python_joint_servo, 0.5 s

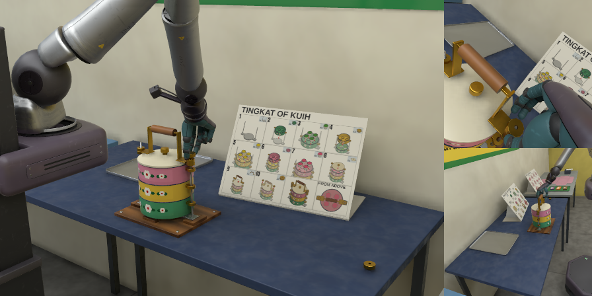R joints 59 52 46 120 19 0 -69, 477 -29 210, -6 17 -98, 94 35 1, 32, tips 15 23 125, 23 70 125, 6 68 125, -10 40 60, -21 39 54. Torso joints 836. Base. Camera -583 -958 659, 76 58 -30, 61 -79 -1
arm.servo_j([1.023, 0.914, 0.799, 2.089, 0.338, 0.000, -1.202])
arm.gripper.move(0.032)
arm.move_thumb(0.015, 0.023, 0.125)
arm.move_index(0.023, 0.070, 0.125)
arm.move_middle(0.006, 0.068, 0.125)
arm.move_ring(-0.010, 0.040, 0.060)
arm.move_little(-0.021, 0.039, 0.054)
torso.move(0.836)
base.move(0.000, 0.000, 0.000)

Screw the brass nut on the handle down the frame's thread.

arm.servo_j([0.966, 0.980, 0.758, 1.838, 0.128, 0.548, -1.482])
arm.gripper.move(0.029)
arm.move_thumb(0.015, 0.026, 0.124)
arm.move_index(0.024, 0.069, 0.126)
arm.move_little(-0.022, 0.039, 0.055)
